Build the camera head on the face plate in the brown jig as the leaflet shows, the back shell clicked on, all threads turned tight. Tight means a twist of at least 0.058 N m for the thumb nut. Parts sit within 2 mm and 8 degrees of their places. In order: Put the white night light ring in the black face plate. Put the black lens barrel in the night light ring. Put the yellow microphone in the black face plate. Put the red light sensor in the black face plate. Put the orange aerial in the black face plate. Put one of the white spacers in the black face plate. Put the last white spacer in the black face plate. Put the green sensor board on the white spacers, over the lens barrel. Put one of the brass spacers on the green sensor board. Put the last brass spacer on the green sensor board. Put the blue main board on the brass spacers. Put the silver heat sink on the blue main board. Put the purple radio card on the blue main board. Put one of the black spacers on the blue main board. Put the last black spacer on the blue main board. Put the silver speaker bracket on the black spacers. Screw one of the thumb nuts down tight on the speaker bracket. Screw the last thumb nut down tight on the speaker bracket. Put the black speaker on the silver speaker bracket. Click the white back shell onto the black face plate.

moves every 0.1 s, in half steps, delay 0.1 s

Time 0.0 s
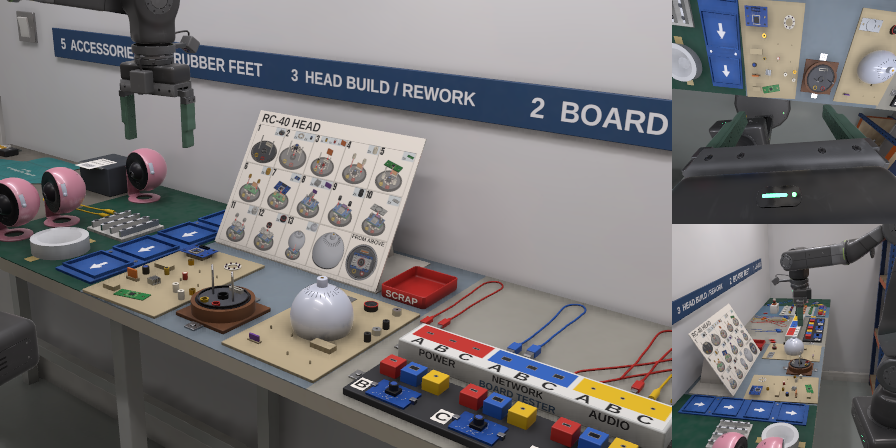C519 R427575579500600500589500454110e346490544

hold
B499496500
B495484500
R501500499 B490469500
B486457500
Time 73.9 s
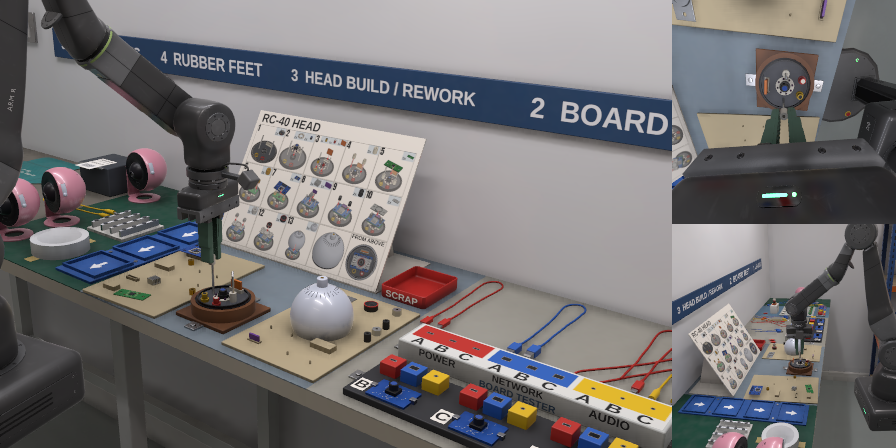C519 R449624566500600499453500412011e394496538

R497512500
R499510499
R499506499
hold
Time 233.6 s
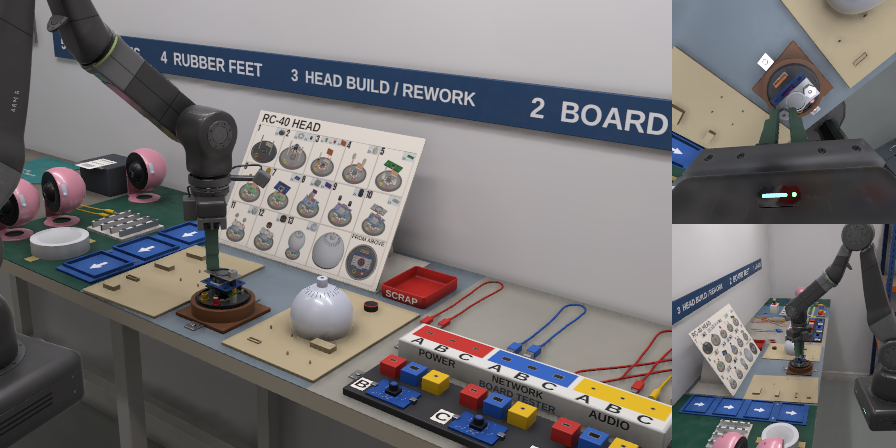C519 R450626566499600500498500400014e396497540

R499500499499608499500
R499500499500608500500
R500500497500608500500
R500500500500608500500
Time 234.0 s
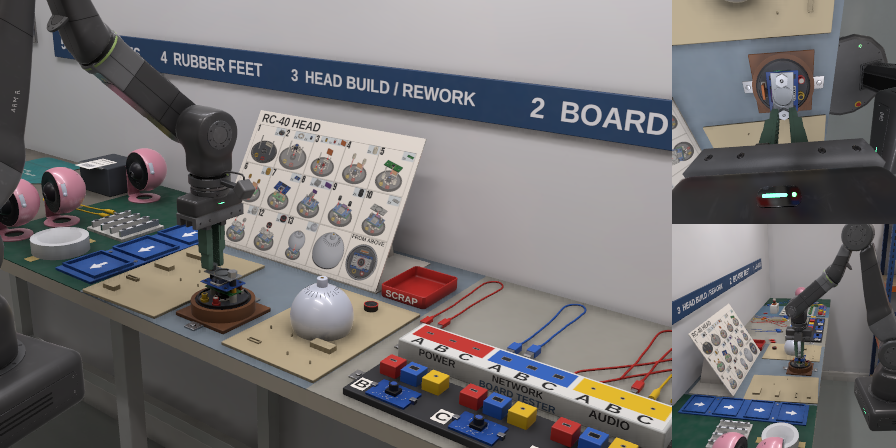C519 R450626566499600500425500434014e396497540

R500500500499608499500
R499500499499606499500
R499500499500596500500
R499500499500584500500
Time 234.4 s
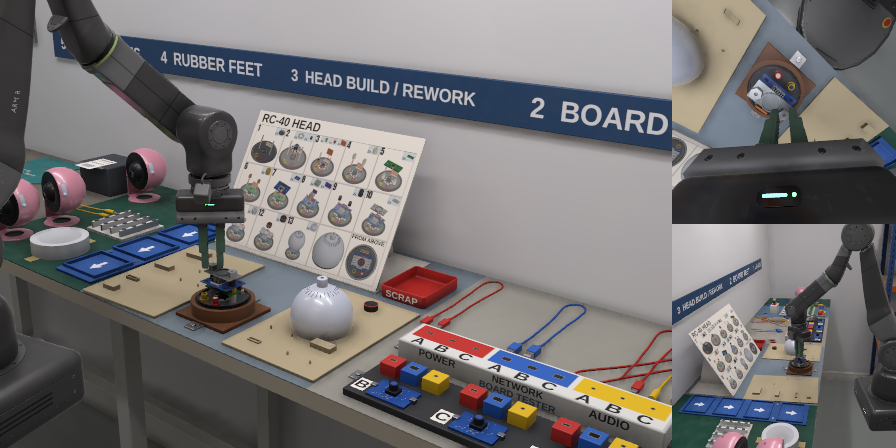C519 R450626566500600500400500507014e396497540

R499500499500572500500
R499500499499558499500
R499500499499532499500
R500500500501510499500
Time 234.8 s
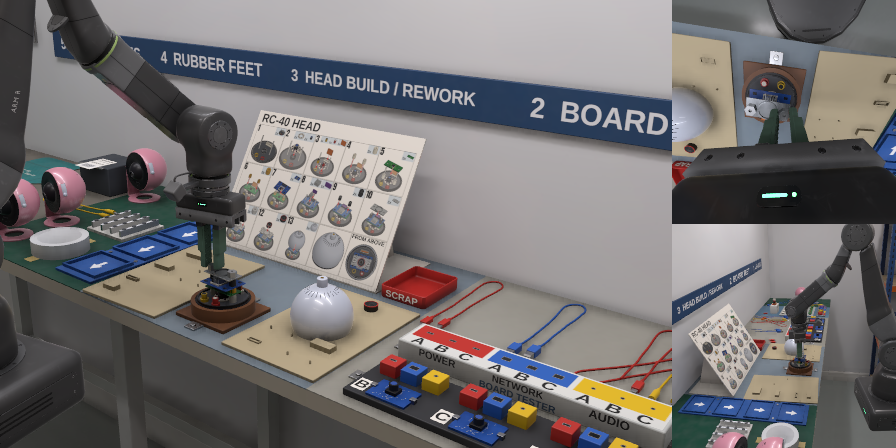C519 R450626566500600499411500546015e396497540

hold
R499500499500502500500
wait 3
R499500499500500500510
R499500499500500500506
hold
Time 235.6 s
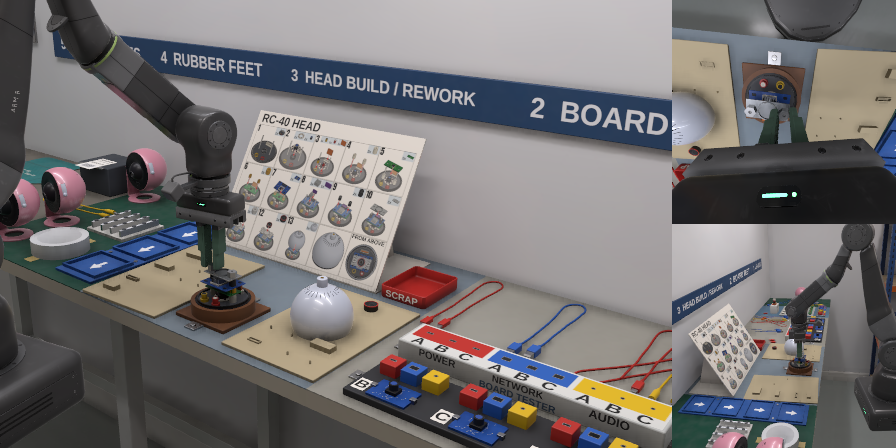C519 R450626566500600500412500547015e396497540

R500500500
R500496500
R499492499
R503478500500498500500
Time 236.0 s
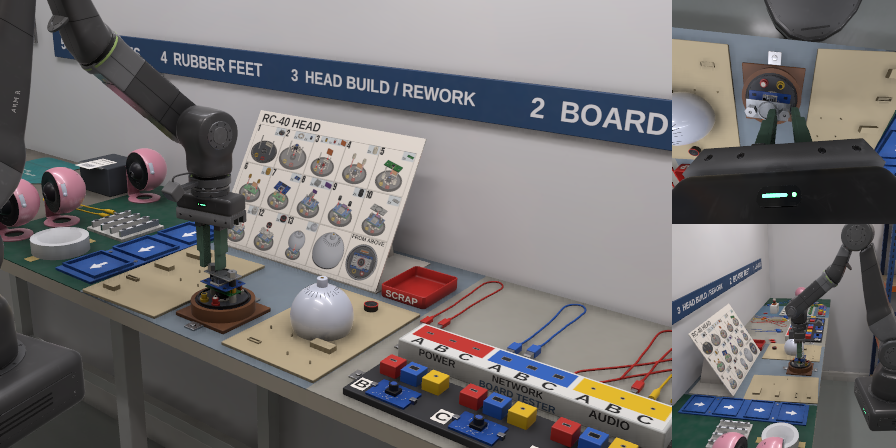C519 R450626566500600500412500547021e395497539

R511456500500492500500
R537452497500476500500
R576468498500450500500
R606494499500432500514
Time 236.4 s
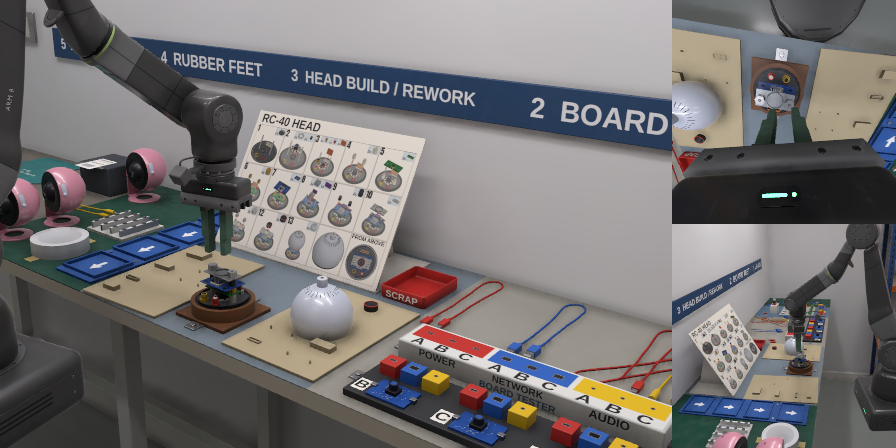C519 R456617566500600500406500534021e397497537

R616516498500426500500
R616526498500424500500
R616528498500424500500
R616528498501424499500
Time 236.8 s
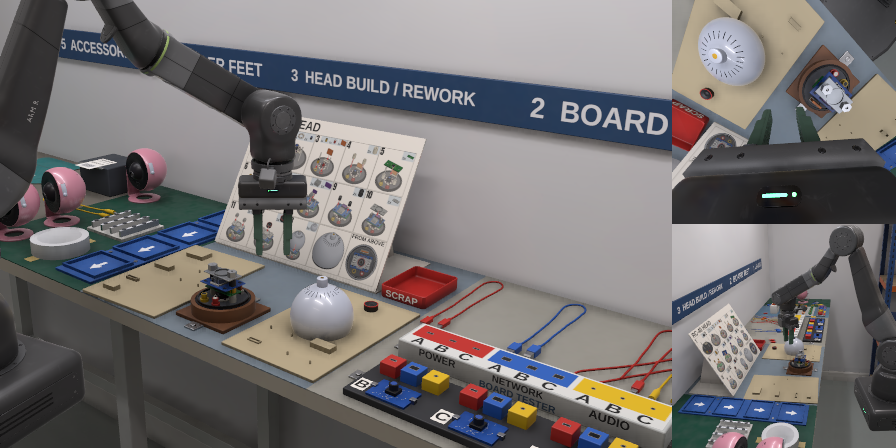C519 R482621566499600500402499478035e416507543

R616528498501424499500
R612534496500426497500
R602546498500432497500
R579554498501448499500
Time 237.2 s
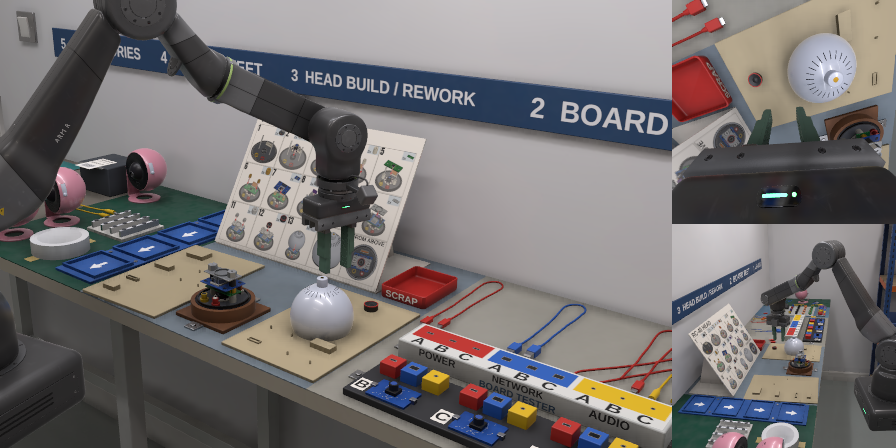C519 R508629565499600500430500429035e435522546

R548556500501468499500
R520544500500484497500
R504522501
hold
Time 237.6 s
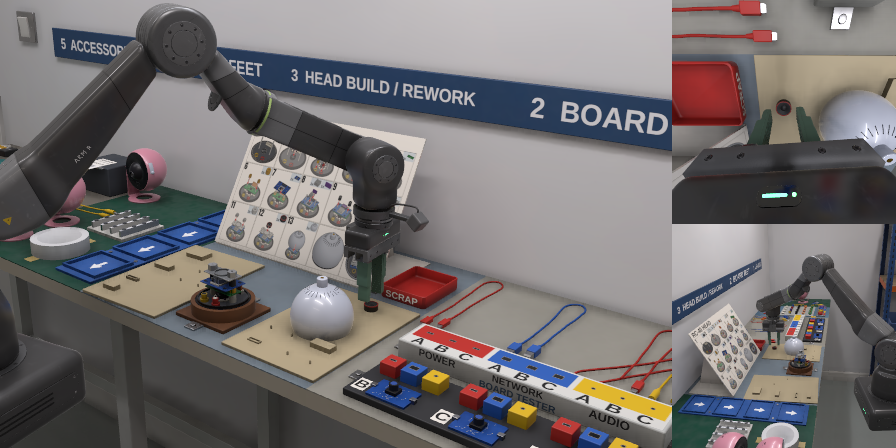C519 R518640565500600500447500415035e442530548

R497500500500500500500
hold
hold
hold
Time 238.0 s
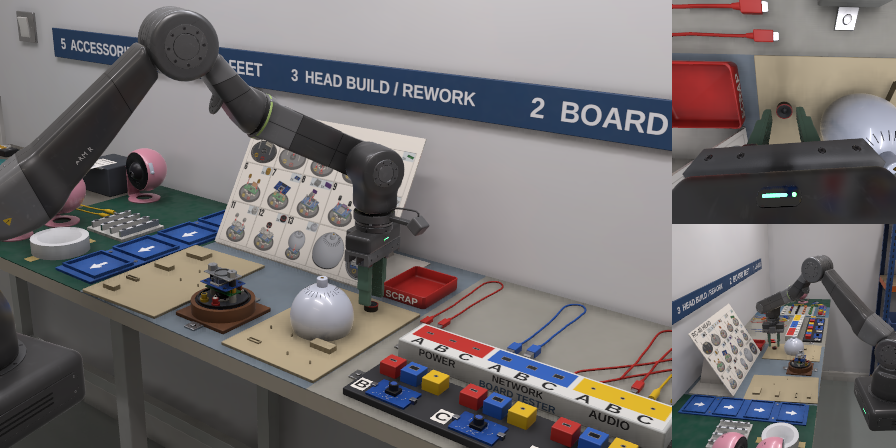C519 R518640565500600500447500415035e442530548

hold
hold
hold
R496496499
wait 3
R499506499
R499514499
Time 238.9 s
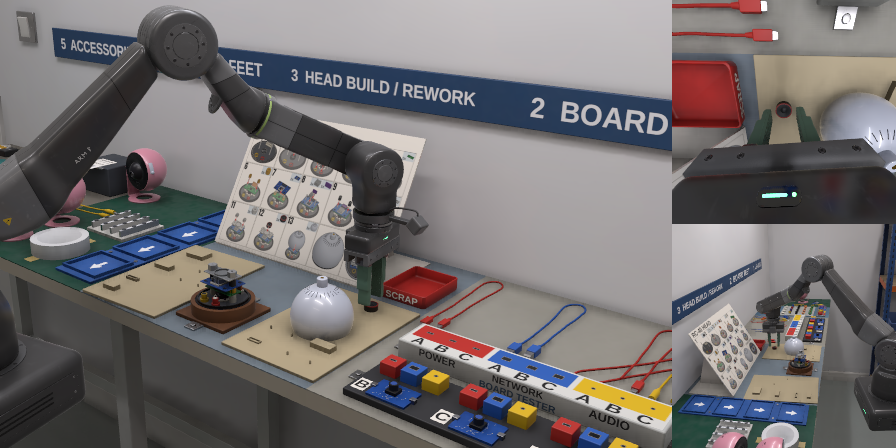C519 R518640565500600500447500415035e442530548

R499516499
R497512497
hold
hold
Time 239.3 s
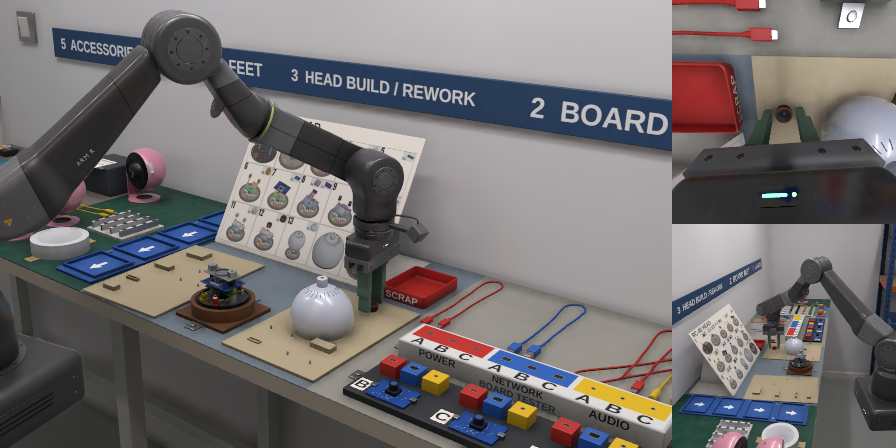C519 R518644565500600500447500415035e443532549

R499498501500500500484
hold
R497498500
hold
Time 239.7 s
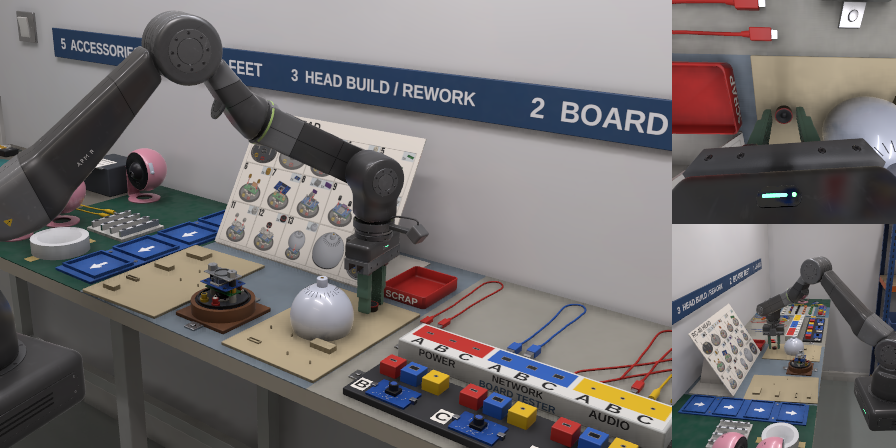C519 R518644565499600500447500415035e444532549

hold
hold
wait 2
R499492499
R496484499
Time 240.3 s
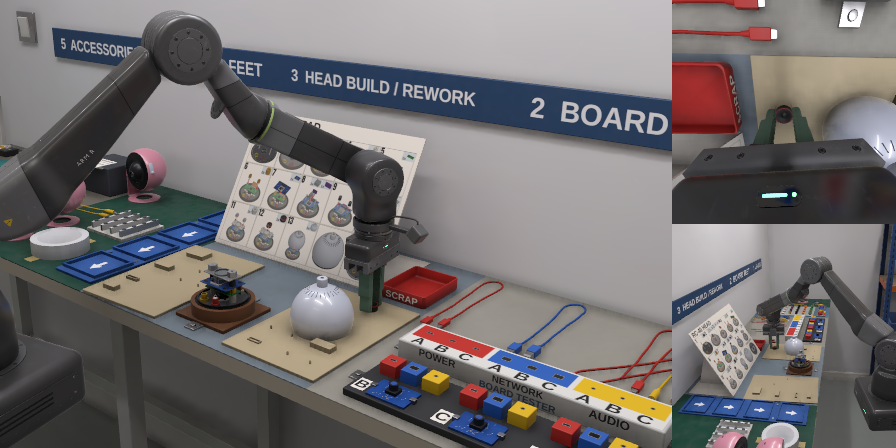C519 R518644565499600500447500415024e443532549

R490462499
R476440498
R442430498500498500500
R408436495
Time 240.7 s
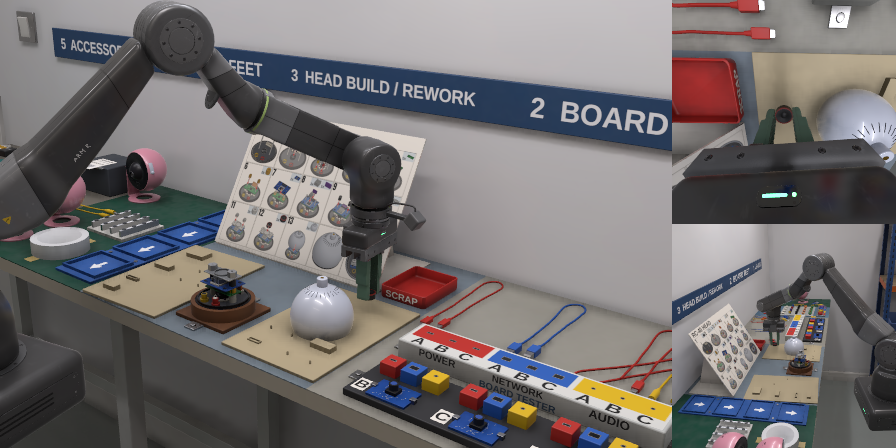C519 R514634565500600500447500415024e436523546

R388454495500498500500
R378470494500496500500
R374478495
R373480494
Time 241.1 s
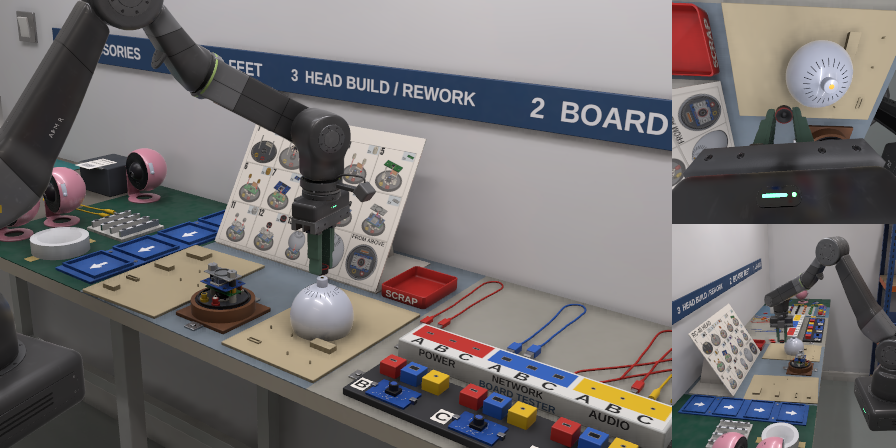C519 R489625564500600500449500414024e417507543

R374480495499498501500
R380482495
R400492495501498501500
R422500495501498501500
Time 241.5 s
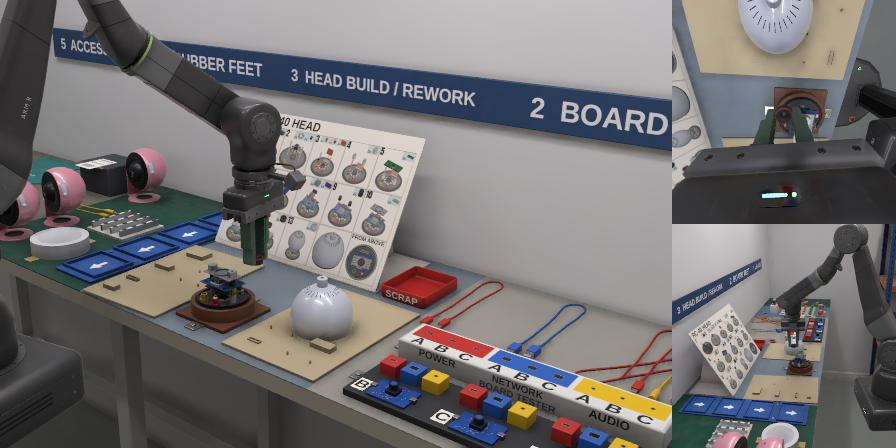C519 R462621563500600500450500413024e399498538

R456504498
R483506500
hold
hold
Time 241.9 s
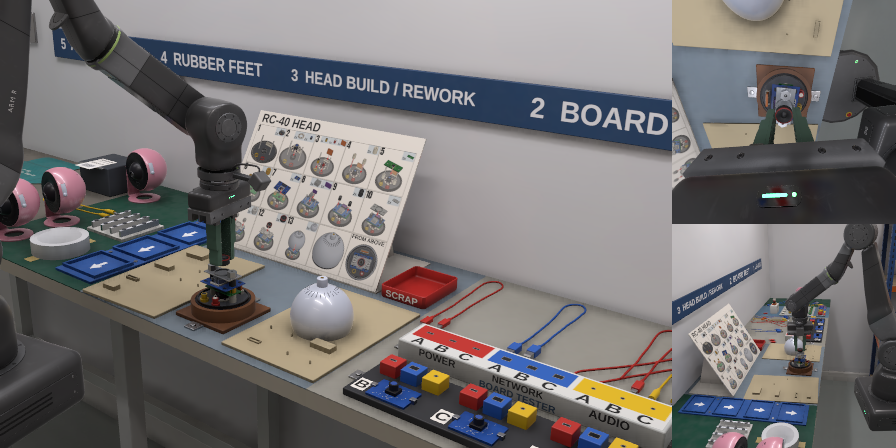C519 R454623562500600500451500413024e396497537

hold
R497500500
hold
hold
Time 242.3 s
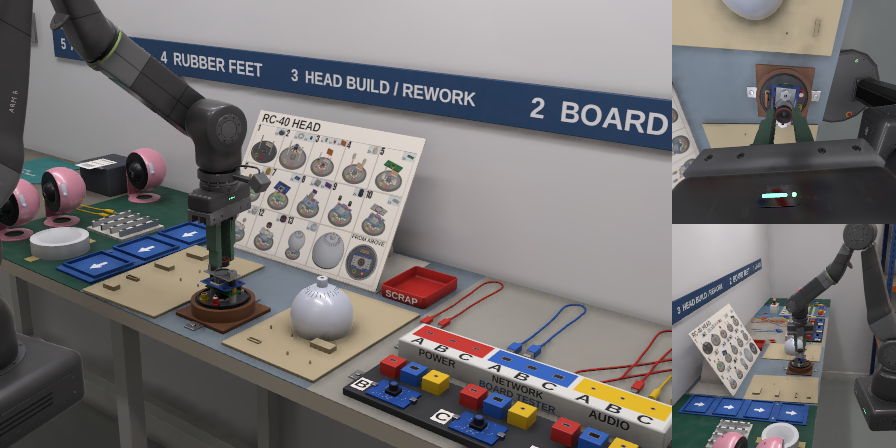C519 R454623562500600500451500413024e396497537

hold
hold
hold
hold
R500500500
hold
hold
R499498499
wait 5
R499508499
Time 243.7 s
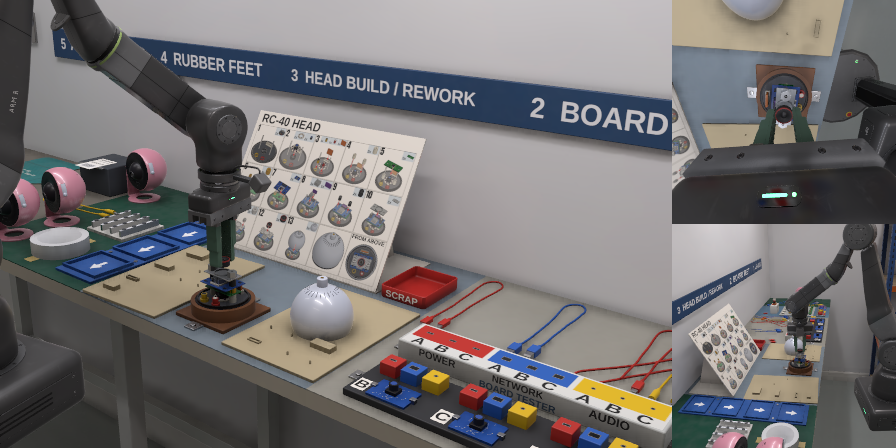C519 R454623562500600500451500413024e396497537

R499516499501500501500
R499514499
R499506499
R497504500
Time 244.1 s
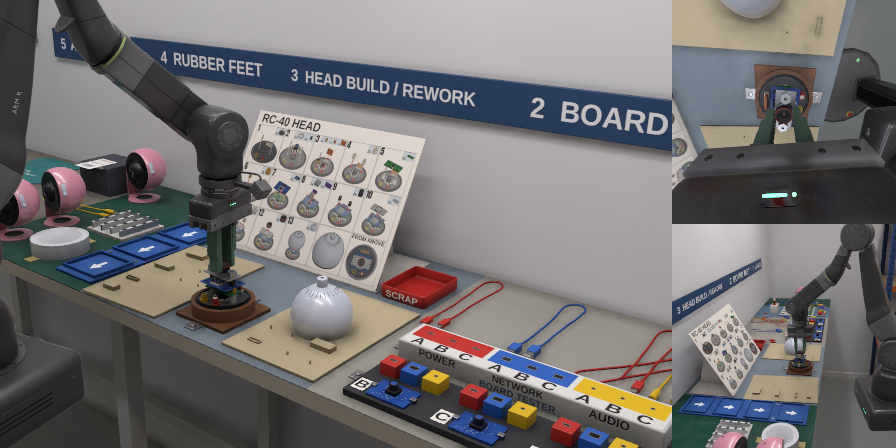C519 R454626562499600501451500413024e398498538

R497504500
hold
R499500499
hold
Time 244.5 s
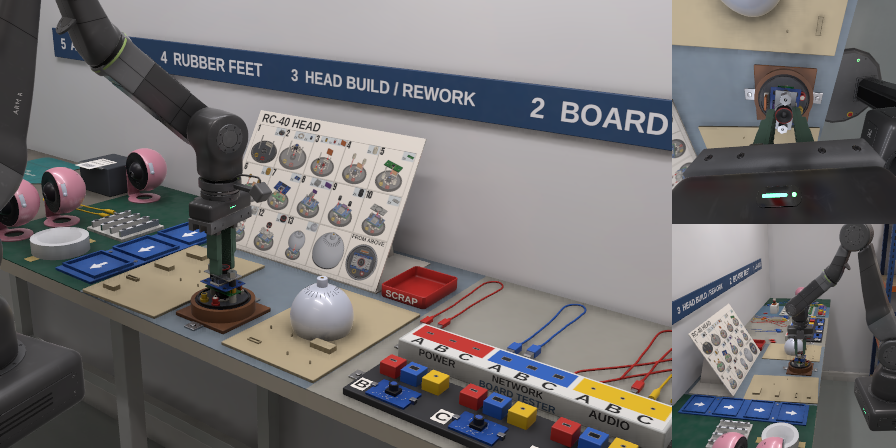C519 R454626562499600501451500413024e399498539

hold
hold
R499500499499500501510
R499500499499500501505
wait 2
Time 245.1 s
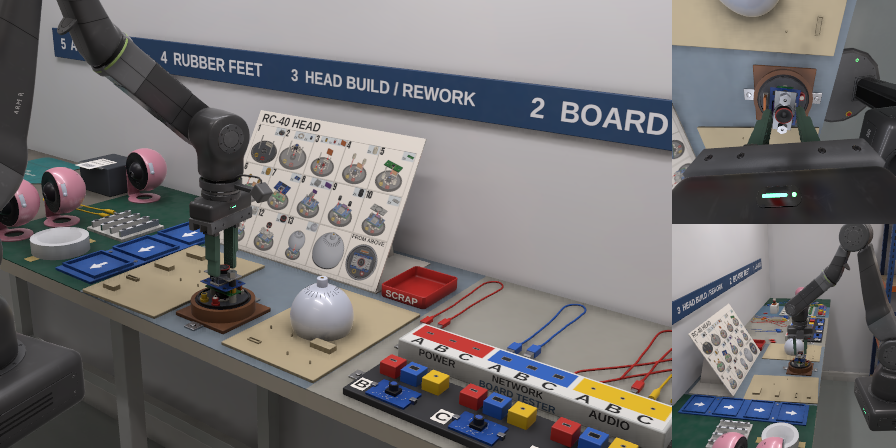C519 R454626562498600500451499413033e399498539

hold
hold
R499496501
R499492501
R501474499501498499500
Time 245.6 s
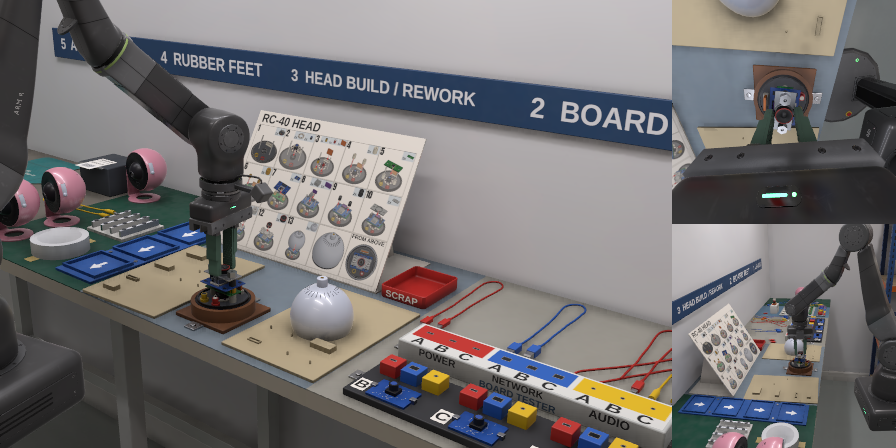C519 R454626562498600500451499413029e399498539

R503448497501496499500
R523432489500484500500
R558434476500466500500
R591456467500448500500
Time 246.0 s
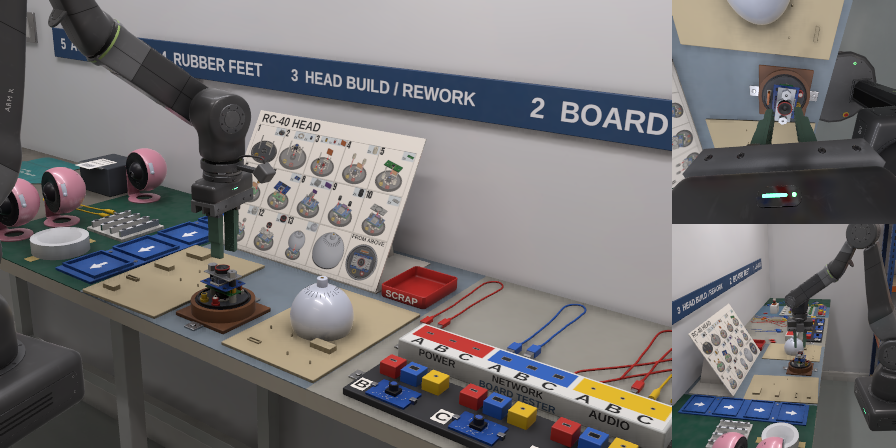C519 R459614561499600500459500409029e395496533

R609488460499436499500
R615512457500434497500
R612522457501434499500
R596528464499442499500
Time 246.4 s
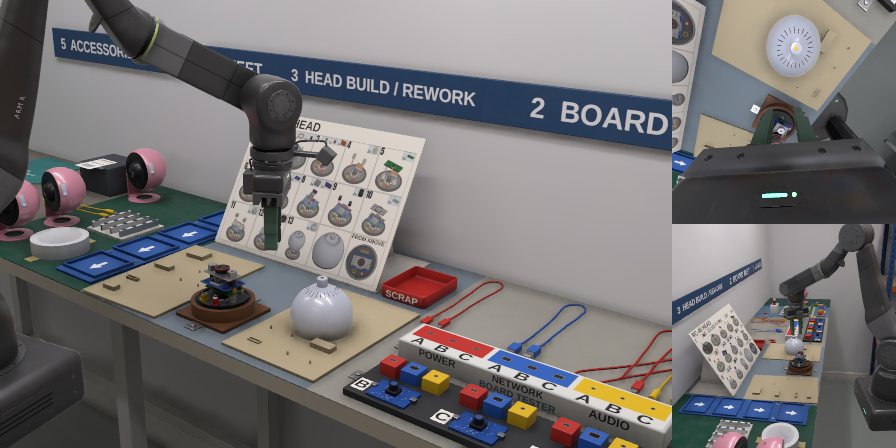C519 R483613552499600500506501400029e412502534

R572536474499456499500
R543532483500472497500
R517520492500488497500
R501508499
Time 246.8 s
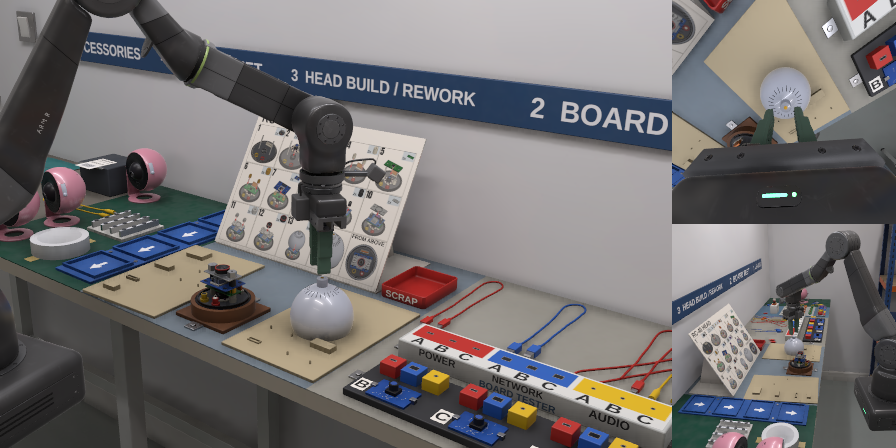C519 R497620546500600500534500406029e422508535

hold
hold
hold
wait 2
R497510500
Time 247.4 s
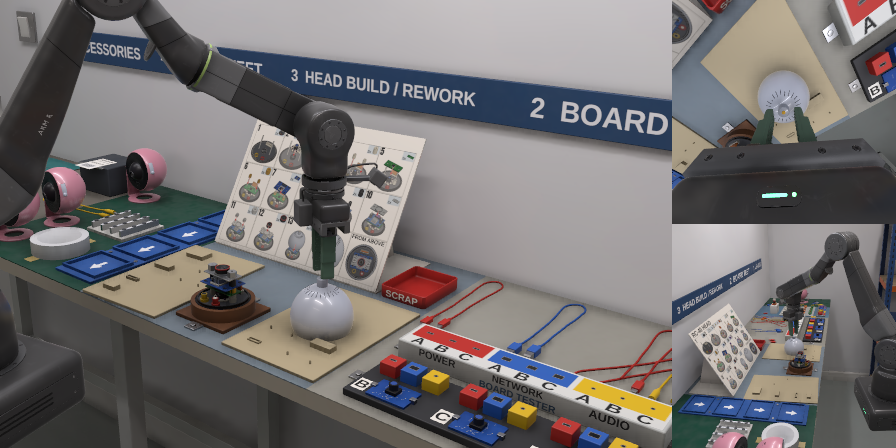C519 R497620546500600500534500406029e422508535

R497522500
R497524500
R497516500
R497508500
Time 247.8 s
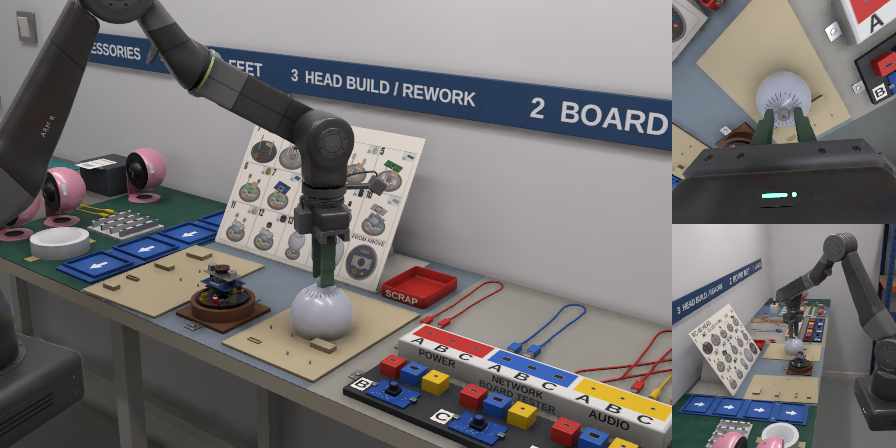C519 R497625546500600500534500406029e424510536

hold
hold
R496498499500500500483
hold
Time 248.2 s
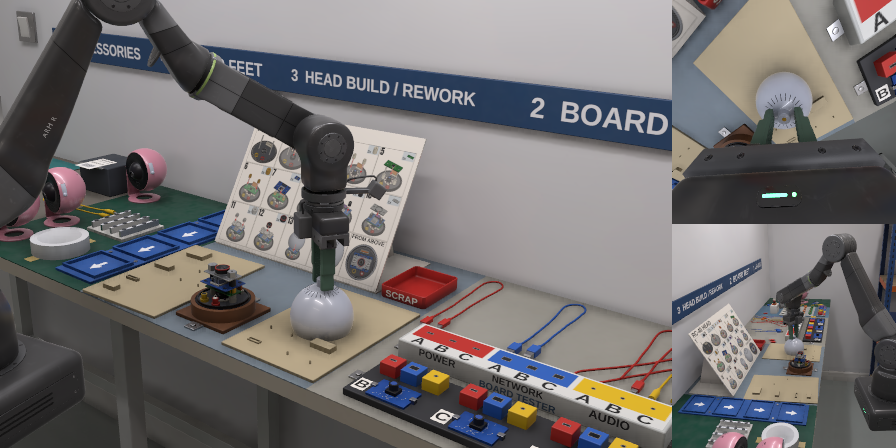C519 R497626546500600500534500406029e425510536

hold
hold
hold
hold
